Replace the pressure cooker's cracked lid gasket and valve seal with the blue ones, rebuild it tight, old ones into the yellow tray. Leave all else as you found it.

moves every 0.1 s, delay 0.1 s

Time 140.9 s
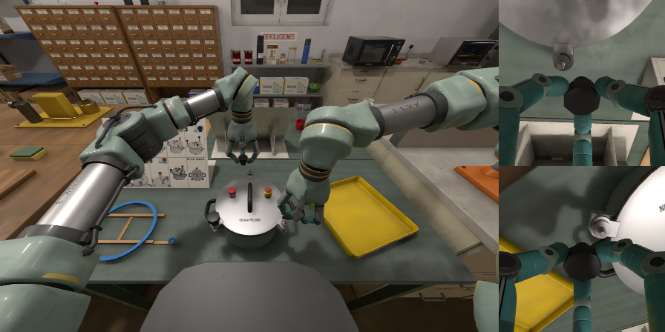C543 R534598309499600500463500593029t500478646i521511646m481512645e604522301 L489596365500600500410500457029t500522645i520489646m479489646e432548322 E500542

R538529501500564499500e534527484 L466551514500552500500
R534532501500565499500e529530486 L475558510500552500500
R531536500500565500500e526534487 L482561506500550500500
R527540500500565500500e524538489 L490559503500542500500
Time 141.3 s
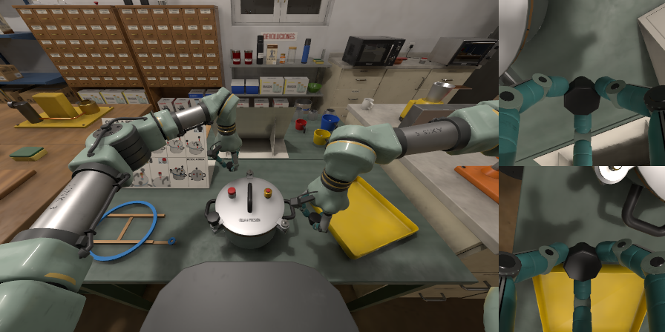C543 R547608310500600500535501594029t500478646i521511646m481512645e615531295 L478613370500600500401500515029t500522645i520489646m479489646e427557321 E500542

R523544500500564500500i485492493m513491494 L494554501500533500500
R517549500500559499500 L498542500501520499500
R511550500500551499500 L499531499
R505543499500534499500 L499520499
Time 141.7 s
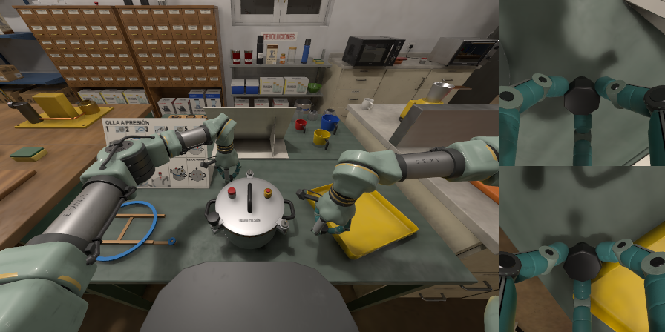C543 R555624311500600499588501547030t500478646i520512646m480512646e619545293 L476631371500600500413500549029t500522645i520489646m479489646e427566320 E500542

R501532499501518500500 L498513499500500500500
R499521499 L499507498
R499514499
R499508499
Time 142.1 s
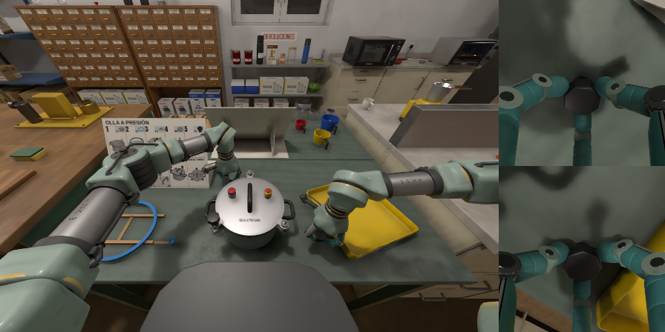C543 R556635311500600500597500525030t500478646i520512646m480511646e620552293 L476636371500600500413500550029t500522645i520489646m479489646e427569320 E500542

hold
hold
hold
Li486507494m517508492
hold
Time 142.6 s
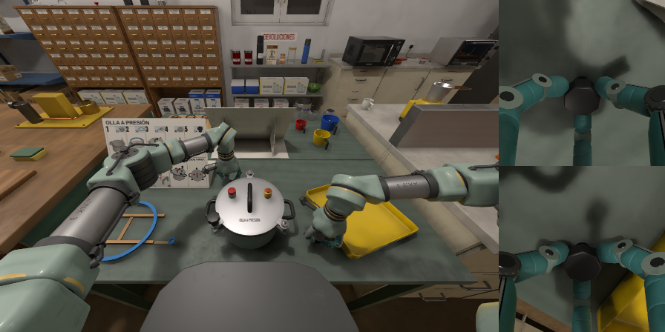C543 R556636311500600500597500526030t500478646i520512646m480511646e620553294 L476636371500600500413500550029t500522645i519489646m479489646e427569320 E500542

L499499499
hold
hold
Rt500506498i493495497m507495497 L499499499500501500500t500495498i493503497m508505496
Rt500501500i499500500m501500500 L499499499500503500500t500501500i499500500m500501500
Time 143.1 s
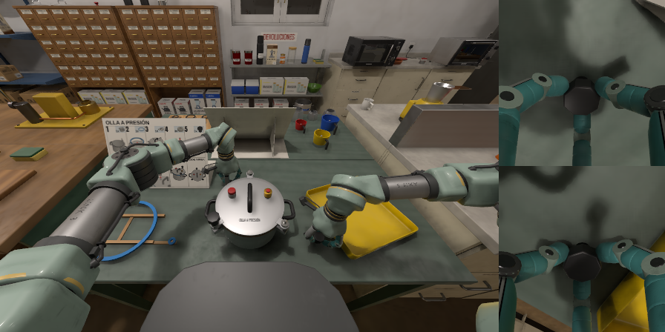C543 R556636311500600500597500526030t500478646i520512646m480511646e619553294 L476636371500600500413500550029t500522645i520489646m480489646e427569320 E500542

Rt500498500i501501500m499501500 L499499499500504500500t500502500i501499500m499499500
Rt500497500i502501500m498501500 L499498499500505500500t500503500i502499500m498499500
R499499499500501500500t500496500i503502500m497502500 L499493499t500503500i503498500m497498500
R499499499500503500500t500494500i505503500m495503500 L499485499500504500500t500506500i506497500m495496500
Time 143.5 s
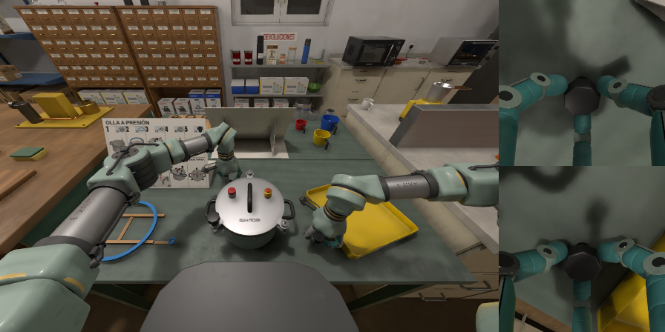C543 R556637311500600500597500526034t500475647i522513646m478513646e619553294 L476636371500600500416500554034t500525646i522488646m478488646e427568320 E500542

R499498499500504500500 L499470499501512500500i505497500
R499497498500504500500 L499457497501525500500t500504501
R500492498500503500500 L499449495500541500500t500502501m498499500
R499485498500503500500 L499447492500553500500
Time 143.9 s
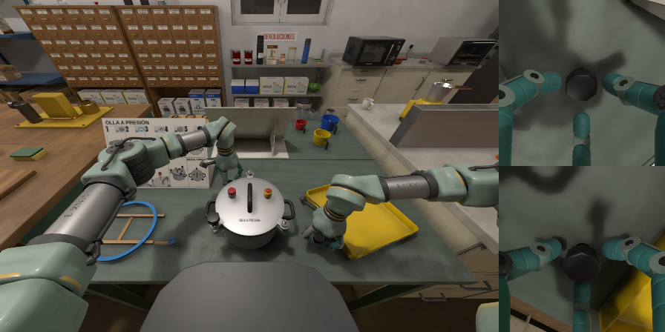C543 R556636311499600500598501522045t500470647i526516646m474515646e620553293 L476626371500600500426500568046t500531646i527485646m473484646e425560321 E500542

R498474500500510500500 L499448489499560500500t500501500
R495465502500520500500 L498451486500562500500e493464498
R491459504500536499500 L498453483499562500500e492468496
R485457506500549499500 L498456481500562500500e491470495
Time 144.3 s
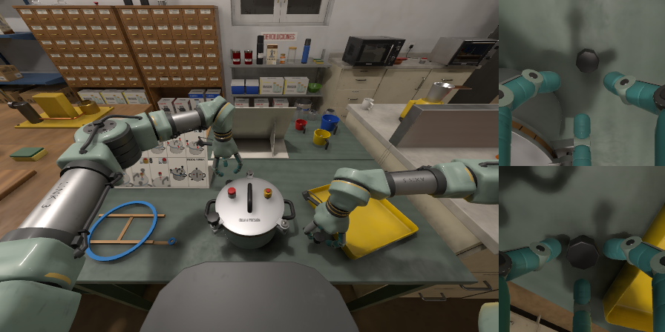C543 R555628311499600500600501508045t500470647i526516646m473515646e620549293 L476610368500600500485500599047t500532646i527485646m472484646e422547320 E500542

R481459508500557499500 L498458479499563500500e493466494
R478462509500561500500 L498461477499563500500e491467492
R478465510499562500500 L497463475499563500500
R477466511500562500500e481490517 L498465473500563500500
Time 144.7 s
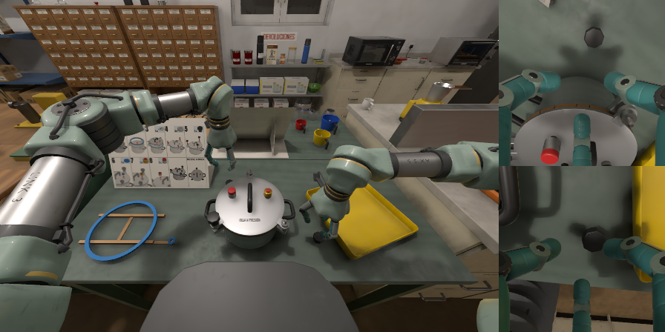C543 R550616314500600500589500454045t500470647i526516646m473515646e617546296 L476597362500600500547500589047t500532646i527485646m472484646e420538318 E500542

R477468511500562500500 L498467472500563500500
R476469511500562500500 L498469470500562500500
R476471510500562500500 L498470469499562500500
R476472511500562500500 L498472467499562500500
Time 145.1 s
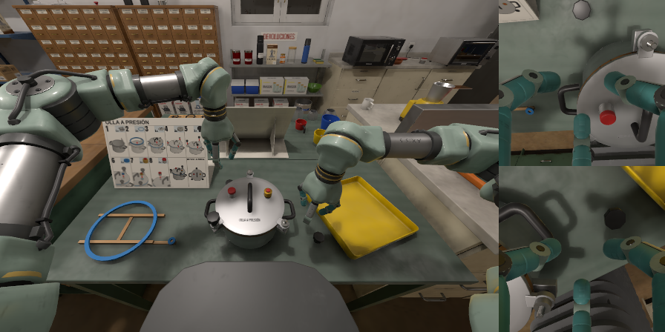C543 R543605318500600500536500407045t500469647i526516646m473515646e611543301 L475586353500600501594500535047t500532646i527485646m472484646e416528315 E500542

R475473511500562500500 L498474465499563500500
R475474512500562500500 L498477463499563500500
R474475512500562500500 L497480462499563500500
R473475513500562500500 L497483460499562500500
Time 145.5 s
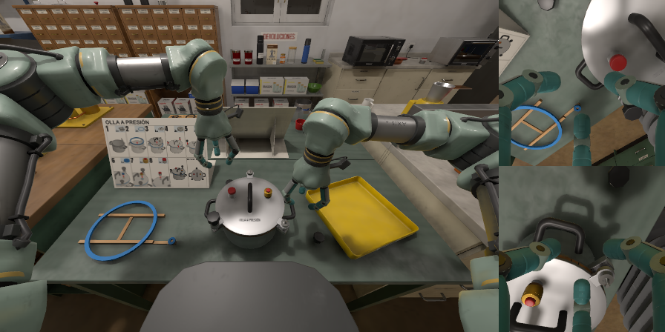C543 R534595322500600500457500410045t500469647i526516646m473515646e601541308 L475577341500600500590500456047t500532646i527485646m472484646e411518309 E500542

R471476513500562500500 L498486458500562500500
R469478514500562500500 L498490456500562500500
R467482515500561500500 L498497455500563500500
R466488517500560500500 L498505455499563500500
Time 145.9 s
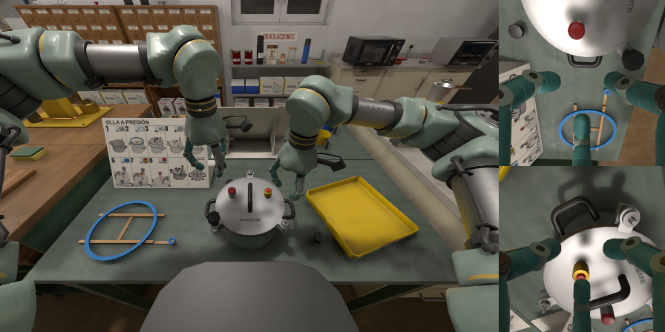C543 R524588327500600500408500460045t500469647i526516646m473515646e590540314 L474573327500600501538501407047t500532646i527485646m472484646e407513305 E500542

R469500515500556500500 L498516458499563500500
R475512512500550500500 L498525462499562500500
R484518507500538500500 L498534470499559500500
R493517503500527500500 L499538478499554500500
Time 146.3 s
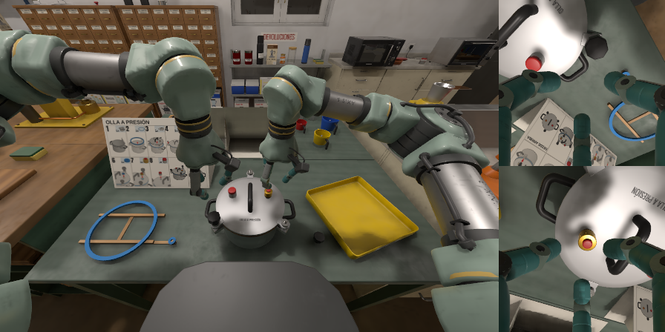C543 R514588332500600500402500522045t500469647i526516646m473515646e581545318 L474578313500600501466501406047t500532646i527485646m472484646e404516305 E500542

R498511500500515500500 L501534487499543500500
L501526493500531500500
L501514497500517500500
hold
